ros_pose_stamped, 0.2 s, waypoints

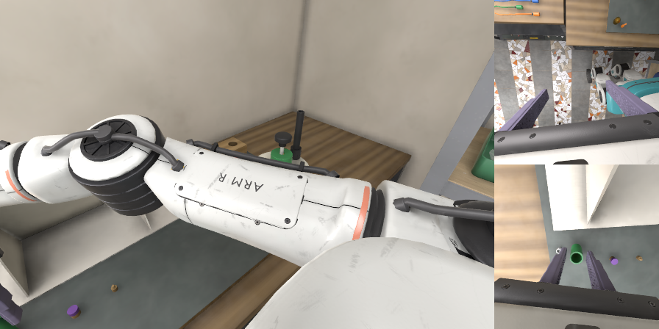R 559 56 64, 0 0 -100, -37 -93 0, 44. L 230 340 371, 0 0 -100, 0 -100 0, 128. Base. Head -51 35. Camera 125 -69 504, 51 -64 -57, -78 -62 0
right_pose: {position: {x: 0.5588, y: 0.0556, z: 0.0637}, orientation: {x: 0.982, y: -0.190, z: -0.002, w: 0.001}}
right_gripper: {position: 0.0437}
left_pose: {position: {x: 0.2302, y: 0.3402, z: 0.3712}, orientation: {x: 1.000, y: 0.001, z: 0.001, w: 0.000}}
left_gripper: {position: 0.1280}
base: {forward: 0.0000, left: 0.0000, turn_left: 0.000}
head: {pan: -0.899, tilt: 0.611}

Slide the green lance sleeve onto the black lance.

right_pose: {position: {x: 0.5589, y: 0.0556, z: 0.0622}, orientation: {x: 0.982, y: -0.190, z: -0.001, w: 0.001}}
right_gripper: {position: 0.0397}
left_pose: {position: {x: 0.2300, y: 0.3399, z: 0.3714}, orientation: {x: 1.000, y: 0.001, z: 0.001, w: 0.000}}
